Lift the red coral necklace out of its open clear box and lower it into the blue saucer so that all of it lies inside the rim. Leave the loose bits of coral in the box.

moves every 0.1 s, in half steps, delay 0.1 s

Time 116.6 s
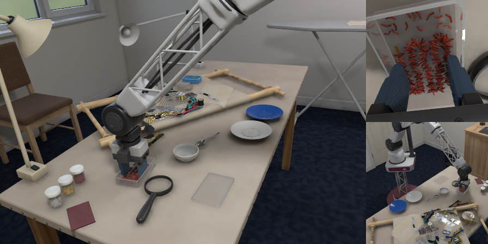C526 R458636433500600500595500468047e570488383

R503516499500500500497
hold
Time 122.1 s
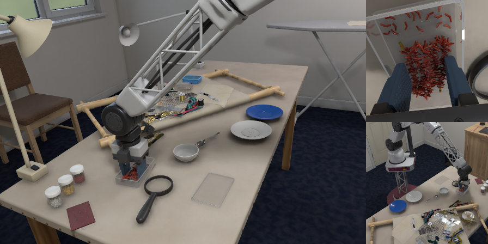C526 R458636433500600500595500468044e570488383

hold
R502518501500500500497
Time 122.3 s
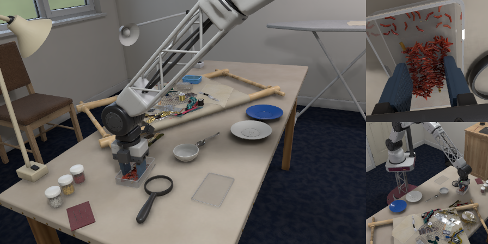C526 R458636433500600500595500468042e570488383

hold
R503518499502500501497
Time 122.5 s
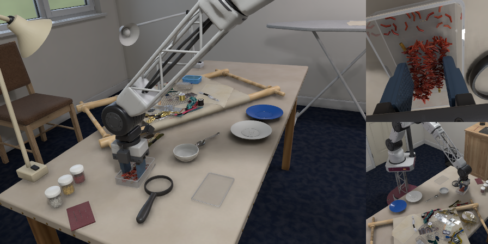C526 R458636433500600500595500467040e570488383

hold
R501518498500500500497
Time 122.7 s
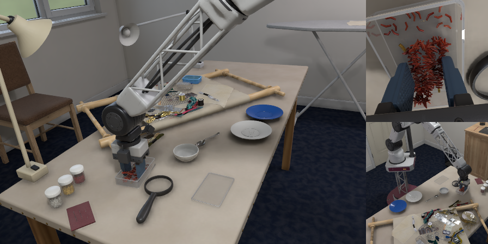C526 R458636433500600500595500467038e570488383

hold
R503518499500500500497
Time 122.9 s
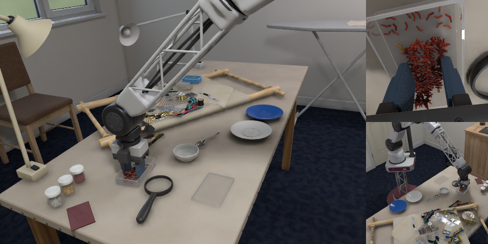C526 R458636433500600500595500467036e570488383

hold
R503518499500500500497
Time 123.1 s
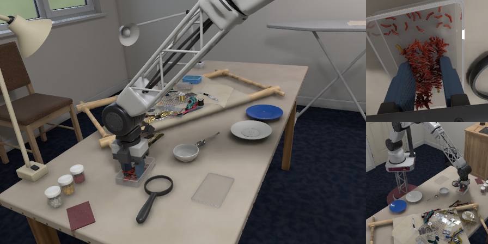C526 R458636433500600500595500467033e570488383

hold
R503518499501500498497
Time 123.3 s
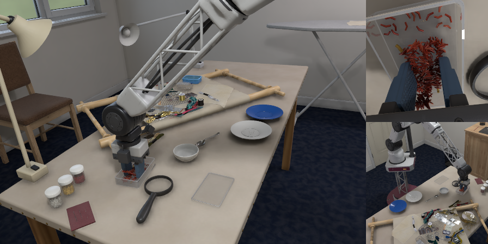C526 R458636433500600500595500467032e570488383

hold
R501518498500498500497
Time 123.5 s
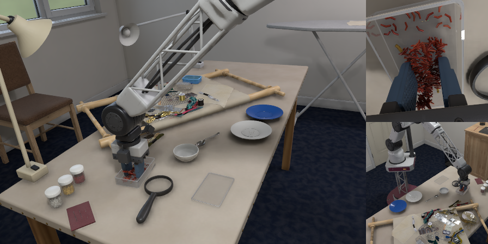C526 R458636433500600501594500467030e570488383

hold
R503518499500500500495
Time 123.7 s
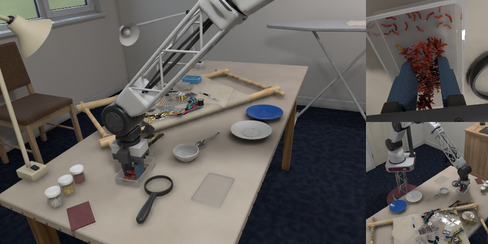C526 R458636433500600500595500468025e570488383

hold
R503518499500500500497
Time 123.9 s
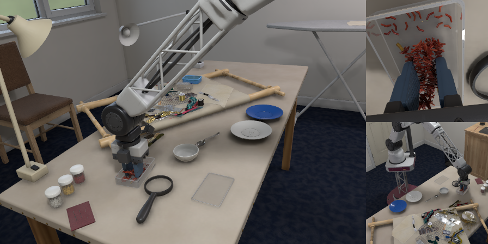C526 R458636433500600500595500468024e570488383

hold
hold
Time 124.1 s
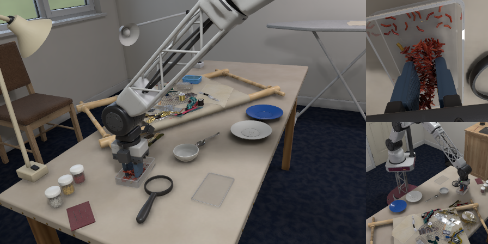C526 R458636433500600500595500468023e570488383

R503514499
R503508499
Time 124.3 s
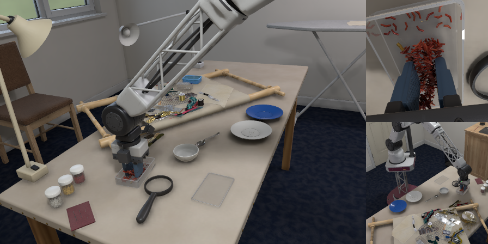C526 R458636433500600500595500468023e570488383

R503502499
R501496498500500500496
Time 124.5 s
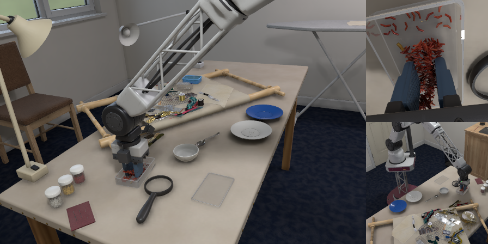C526 R459636433500600500595500468022e570488383

R500494500
hold
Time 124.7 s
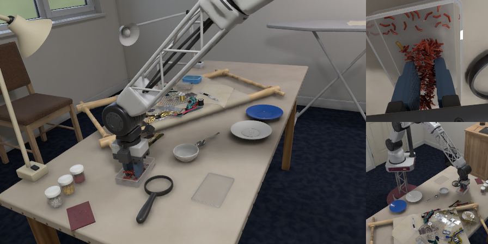C526 R459635433500600500595500468022e570488383

hold
hold
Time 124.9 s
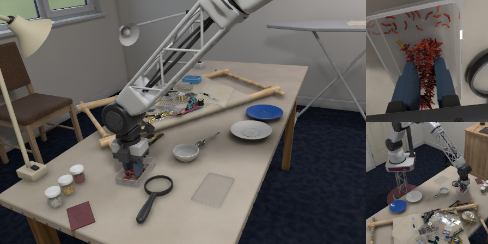C526 R459635433500600500595500468021e570487383

hold
R500500500500500500531
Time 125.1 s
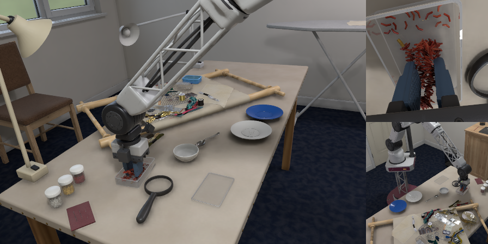C526 R459635433500600500595500468020e570487383

hold
hold
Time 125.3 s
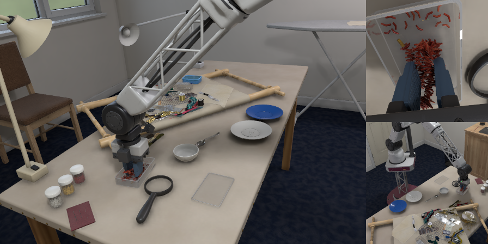C526 R459635433500600500595500468020e570487383

hold
hold
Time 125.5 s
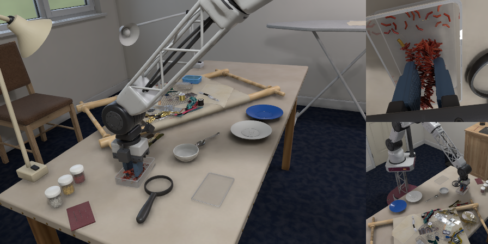C526 R459635433500600500595500468033e570487383

hold
hold
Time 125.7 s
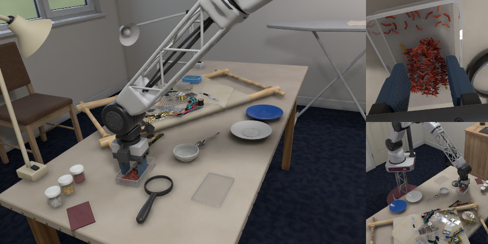C526 R459635433500600500595500468051e570487383

hold
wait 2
R505500512
